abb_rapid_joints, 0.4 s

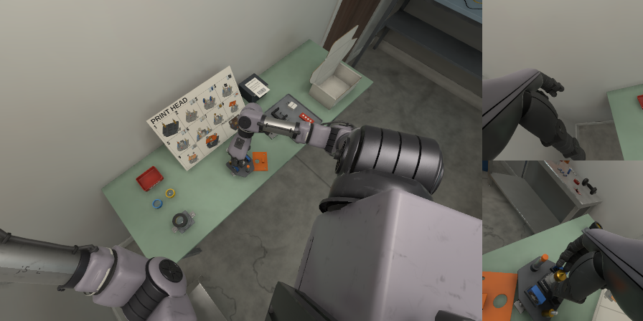R joints -12 37 100 73 -81 -85, 314 -364 947, 1 -1 -100, 5 100 -1, 27, tips 15 26 124, 22 68 126, 5 68 125, -11 40 66, -27 38 59. L joints 49 -22 96 -23 -107 -2, 606 140 1349, 0 0 -100, -100 0 0, 96, tips 15 12 123, 26 -105 124, 5 -106 125, -16 -106 122, -40 -102 103. Torso joints 756. Base. Head -66 68. Camera 183 -52 1764, 15 -34 -93, -92 -40 0
T_ROB_R: MoveAbsJ [-12.0,37.3,100.3,72.7,-81.2,-85.3], vmax, fine, tool0;
T_ROB_R: g_MoveTo 26.6;
T_ROB_R: Set_thumb [14.7,26.2,124.1];
T_ROB_R: Set_index [22.3,68.0,125.7];
T_ROB_R: Set_middle [5.0,67.6,125.3];
T_ROB_R: Set_ring [-11.3,40.2,66.0];
T_ROB_R: Set_little [-27.2,38.1,59.1];
T_ROB_L: MoveAbsJ [48.8,-22.3,95.7,-22.8,-107.0,-2.3], vmax, fine, tool0;
T_ROB_L: g_MoveTo 96.0;
T_ROB_L: Set_thumb [15.0,12.0,123.1];
T_ROB_L: Set_index [25.9,-105.4,124.4];
T_ROB_L: Set_middle [5.0,-106.2,125.3];
T_ROB_L: Set_ring [-16.1,-106.4,121.7];
T_ROB_L: Set_little [-39.7,-102.0,103.2];
Set_torso [756.3];
Set_base [0.0,0.0,0.0];
Set_head [-66.4,67.9];

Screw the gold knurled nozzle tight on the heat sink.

T_ROB_R: MoveAbsJ [-3.1,31.2,94.3,66.7,-101.3,-104.2], vmax, fine, tool0;
T_ROB_R: Set_thumb [14.6,25.7,124.1];
T_ROB_R: Set_index [22.1,67.9,125.7];
T_ROB_R: Set_middle [5.0,67.6,125.4];
T_ROB_R: Set_ring [-11.5,40.2,66.1];
T_ROB_R: Set_little [-27.5,38.1,58.6];
T_ROB_L: MoveAbsJ [48.9,-22.2,95.6,-22.7,-107.0,-2.2], vmax, fine, tool0;
Set_base [-0.1,-0.1,0.0];
